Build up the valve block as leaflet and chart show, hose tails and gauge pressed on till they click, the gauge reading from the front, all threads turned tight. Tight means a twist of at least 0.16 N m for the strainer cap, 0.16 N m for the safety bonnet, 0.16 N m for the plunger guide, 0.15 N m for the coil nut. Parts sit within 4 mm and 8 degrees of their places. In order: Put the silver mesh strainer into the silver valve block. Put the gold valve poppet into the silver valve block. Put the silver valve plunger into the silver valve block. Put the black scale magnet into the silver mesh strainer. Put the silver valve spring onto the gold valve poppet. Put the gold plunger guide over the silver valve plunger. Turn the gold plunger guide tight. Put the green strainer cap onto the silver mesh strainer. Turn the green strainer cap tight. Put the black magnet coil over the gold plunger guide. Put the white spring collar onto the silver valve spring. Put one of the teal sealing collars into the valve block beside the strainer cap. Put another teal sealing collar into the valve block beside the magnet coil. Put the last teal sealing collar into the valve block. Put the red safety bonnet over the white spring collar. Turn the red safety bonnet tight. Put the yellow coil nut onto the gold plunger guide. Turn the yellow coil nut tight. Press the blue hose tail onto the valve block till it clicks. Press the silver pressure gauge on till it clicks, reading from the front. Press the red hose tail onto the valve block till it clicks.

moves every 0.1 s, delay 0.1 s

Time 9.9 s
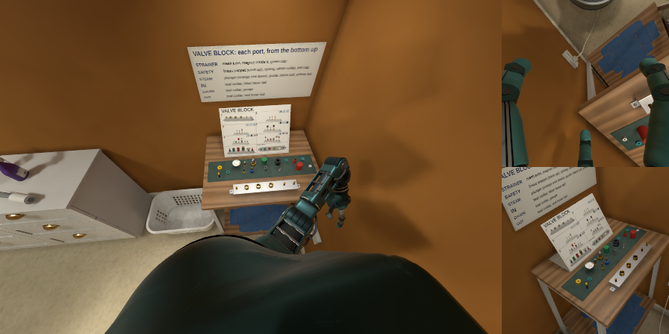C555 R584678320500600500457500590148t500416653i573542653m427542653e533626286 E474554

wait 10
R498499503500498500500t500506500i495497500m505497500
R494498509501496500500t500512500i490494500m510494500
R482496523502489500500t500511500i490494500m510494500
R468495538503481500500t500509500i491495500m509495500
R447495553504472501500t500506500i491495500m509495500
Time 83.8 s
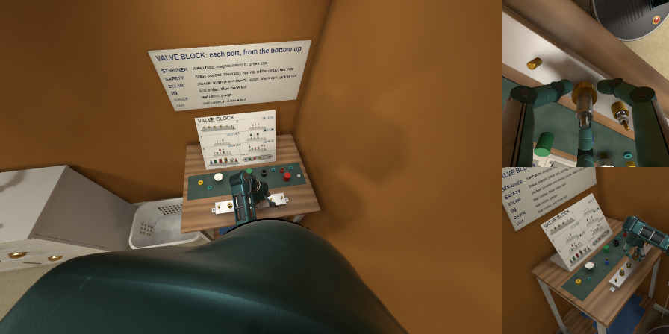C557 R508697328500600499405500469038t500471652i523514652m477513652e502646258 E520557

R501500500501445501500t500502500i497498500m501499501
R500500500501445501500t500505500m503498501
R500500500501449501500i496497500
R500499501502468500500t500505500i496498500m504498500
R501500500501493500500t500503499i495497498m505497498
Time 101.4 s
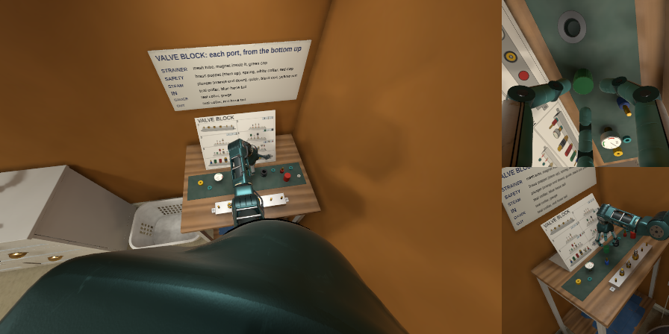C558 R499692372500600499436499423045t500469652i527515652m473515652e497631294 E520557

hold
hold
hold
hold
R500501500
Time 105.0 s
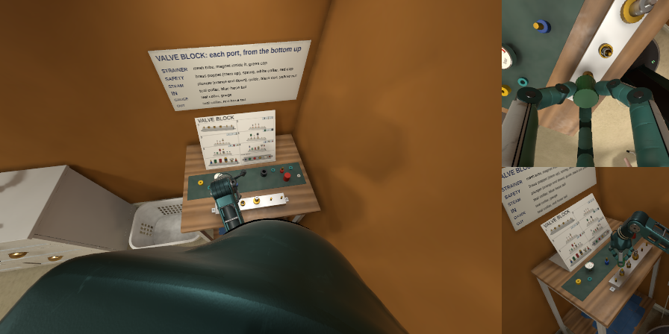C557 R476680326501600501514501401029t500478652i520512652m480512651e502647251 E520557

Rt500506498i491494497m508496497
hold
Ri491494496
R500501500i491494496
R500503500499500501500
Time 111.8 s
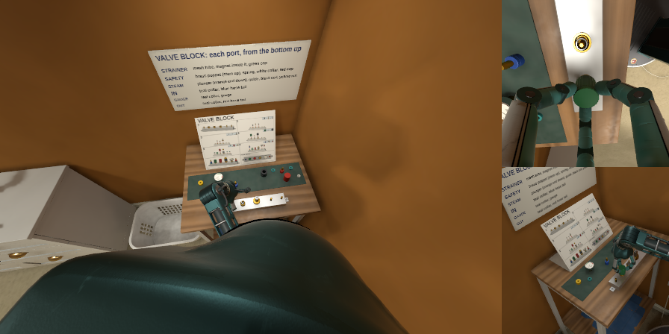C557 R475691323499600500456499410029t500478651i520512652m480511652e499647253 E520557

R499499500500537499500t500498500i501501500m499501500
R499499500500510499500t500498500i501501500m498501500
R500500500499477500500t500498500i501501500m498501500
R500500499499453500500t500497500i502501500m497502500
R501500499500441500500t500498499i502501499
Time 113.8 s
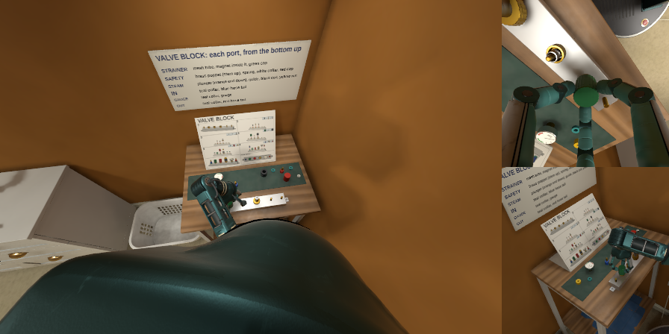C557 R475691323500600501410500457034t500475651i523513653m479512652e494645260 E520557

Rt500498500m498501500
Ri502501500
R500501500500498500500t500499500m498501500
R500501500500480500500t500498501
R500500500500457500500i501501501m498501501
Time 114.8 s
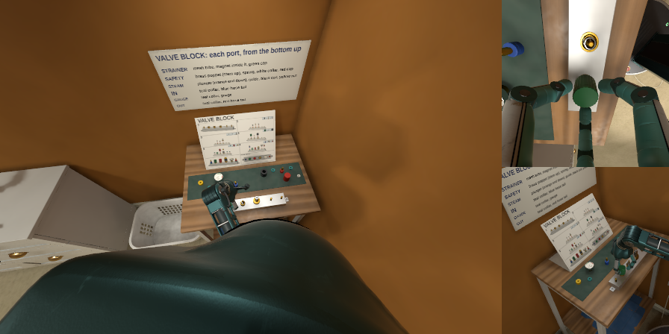C557 R475691323500600498482499402039t500472652i524514653m475514653e501647250 E520557

Ri497498499m503498499
R500500500501513500500t500508497i489493495m511494495
R500501500500540500500t500513494i482490490m517490490
R499500500500555500500i483490491m516490491
R499499501500560500500t500513494i483490491m517490491
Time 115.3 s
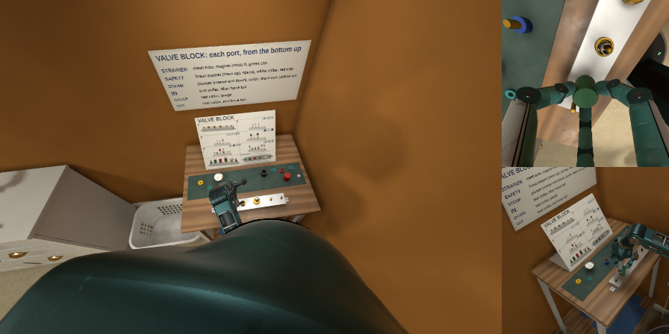C557 R475691323500600500504500400030t500477652i520512652m480512652e502647248 E520557

R499499501501561500500t500506498i492495497m508495497
R499498500500562499500t500499500i500500501m500500501
R499498501500547499500t500498500i501500500m499501500
R499499501t500498500i501501500m498501500
R500500500499490500500t500498500i501501499m498501499
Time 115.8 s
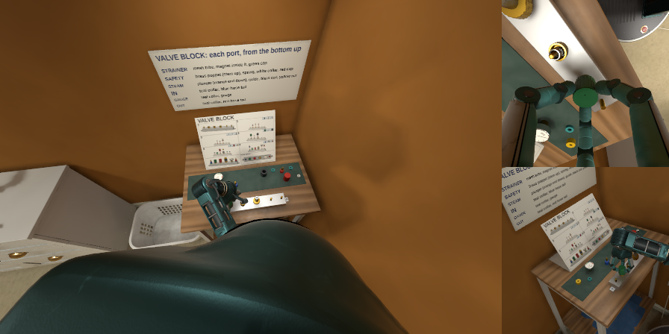C557 R475691323500600500412500452032t500476652i521512653m479512653e494645260 E520557

R500500499499461500500t500497500i502501499m497502500
R501500499500444500500t500497500
R501500499500439500500t500499501i500500499m499500501
R501500499500439500500t500503500i496498500m503498500
R500500500500440501500t500504500i497498500m504498500
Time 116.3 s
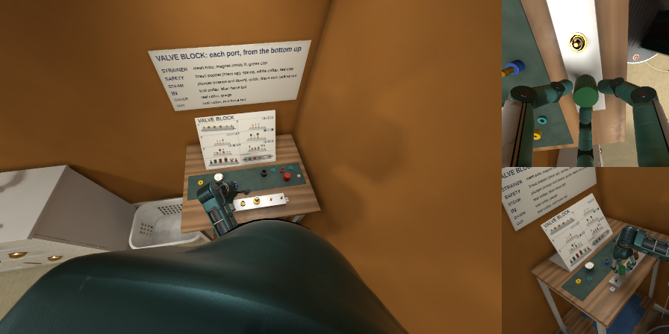C557 R475691323500600499448500415039t500472652i524514652m476514652e500647252 E520557

R500500501501454501500t500505500i497498501m504498500
R500499501501478501500t500502499i497498499m503498499
R500500500501507501500t500509496i487493494m512493494
R500500500500535500500t500515493i479488488m521488488
R500500500500553500500t500517492i477487486m523487486
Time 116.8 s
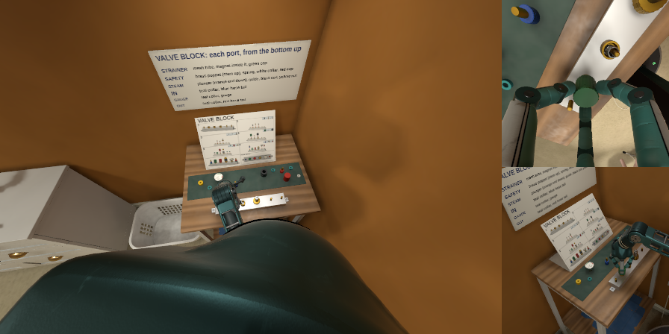C557 R475691323500600500517500402032t500476652i522512653m479512652e503648247 E520557

R500499500500560500500i478488487m522487487
R499499500500561500500t500509496i488493494m512493494
R499499500500561499500t500501500i499499500m501499500
R499498500500550499500t500499500i501500500m499501500
R499499500500527499500t500498500i501501500m498501500
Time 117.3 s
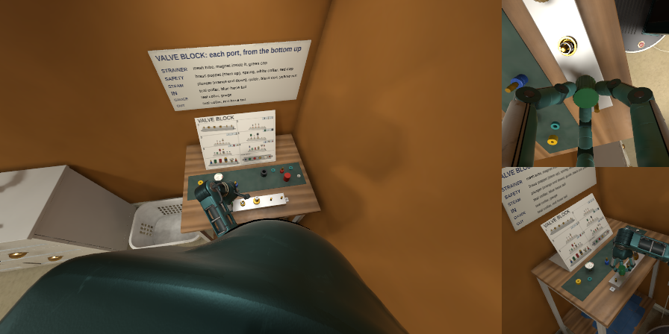C557 R475691323499600500430499428029t500478651i520512651m480511651e496646257 E520557

R499500500499497500500t500498500i501501500m498501500
R500500500499466500500t500498500i501501500m498501500
R501500499499446500500t500498500i502501500m498501500
R501500499500440500500
R501500500500439501500t500503501m503498501
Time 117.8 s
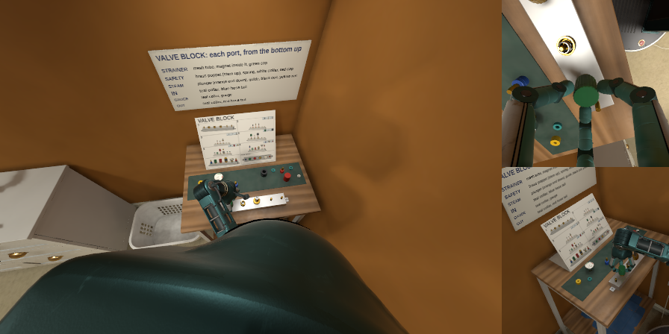C557 R475691323500600499435499424036t500474652i524514652m477513652e497647255 E520557

R500500500500440501500t500503501m503498501
R500499501501450501500t500504500
R500499501502472501500t500502499i496498499m503498498
R500500500501500501500t500509496i487492495m512493494
R500501499500530500500t500515493i479488490m521488488
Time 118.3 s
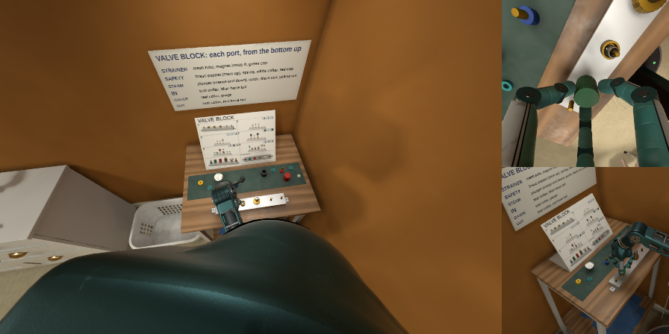C557 R475691323501600500516499401035t500476652i524514652m479512653e503648247 E520557

R500500499499550500500t500509496i487492494m515492493
R500500499500559500500t500510496i486492494m515491493
R500500499500561500500t500507497i490494496m510494495
R500499499500563500500t500502499i498499499m503499499
R499499499500555499500t500499500i501500500m499500500
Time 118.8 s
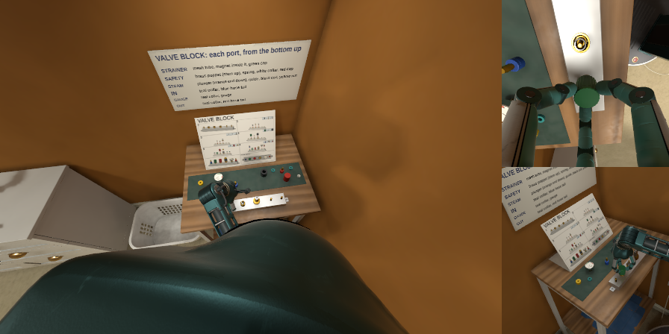C557 R475691323500600500452500412029t500478651i521512651m480511652e498647253 E520557

R499500500500532499500t500499500i501501500m499501500
R499500500500504499500t500498500i501501500m498501500
R500500499499472500500t500498500i502501500
R500500499499450500500m498501500
R501500499500441500500t500499500
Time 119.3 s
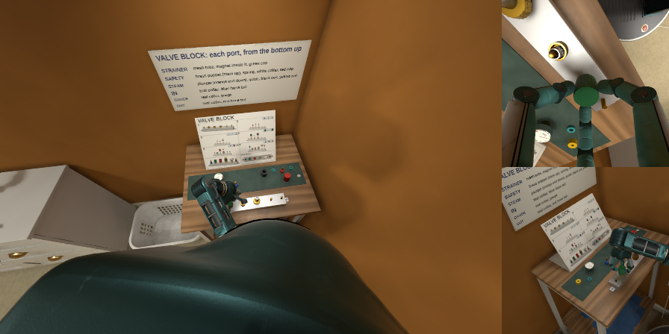C557 R475691323500600500419500441036t500475652i524514652m478513652e495646258 E520557

R501499499500439501500t500502501i498499501m503498500
R500500500500439501500t500503501i497498501
R500500501501446501500
R500500501502467501500t500499500i495497500m499500500
R500499501501488501500t500505498i494496497m507496497
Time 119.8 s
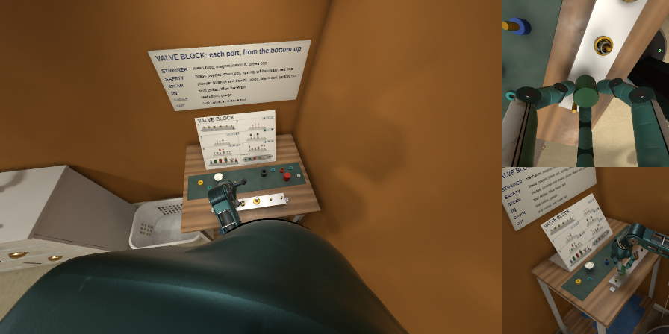C557 R475691323501600499509499400033t500476653i523513653m479512653e503648247 E520557

Rt500512495i486492493m515491493
Rt500518492i479488488m523487488
Rt500512494i484491491m517490491
R500499500t500511495
R500498499i484491492
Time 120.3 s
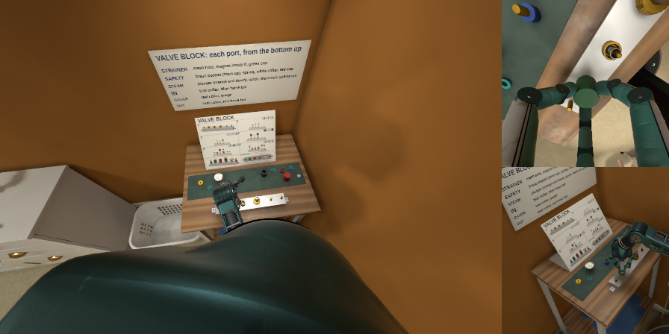C557 R475691323500600500520500402029t500478651i520512652m480511652e503648246 E520557

hold
hold
R500498499500523500500t500514494i481489490m520489489
R500498499500547500500t500511495i484491492m517491491
R500498499500559499500t500514494i482490491m519490490
R500498500500562499500t500512495i484491492m516491492
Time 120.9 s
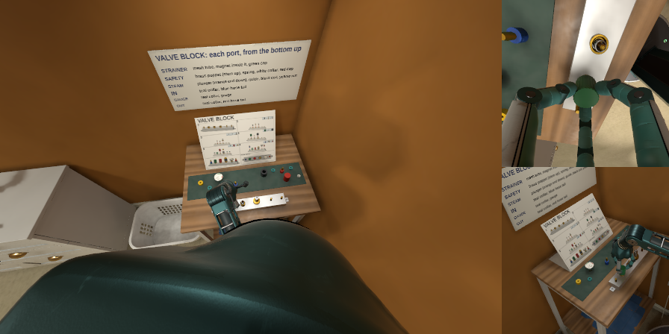C557 R475691323499600500489500401029t500478652i520512652m480511652e502647248 E520557

R500498500500563499500t500505498i494497497m507496497
R499498499500561499500t500499500i501500500m499500500
R499498500500540499500t500499500
R500498500499513499500t500499500i501501500m499501500
R500499499499481500500t500499500i501501500m498501500
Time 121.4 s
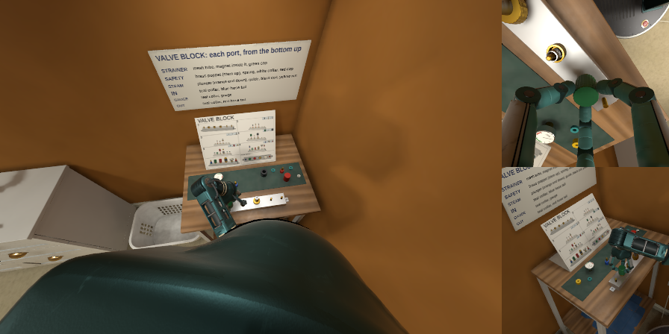C557 R475691323500600500411500455033t500476652i523513652m479512652e494645260 E520557

R500500499499455500500t500497500i503502500m496502500
R501500499500441500500t500497499i502501499
R501500499500439500500t500499500i498499500m502499500
R500500499500440501500t500499500i496498500m504498500
R500500500500442501500t500499501
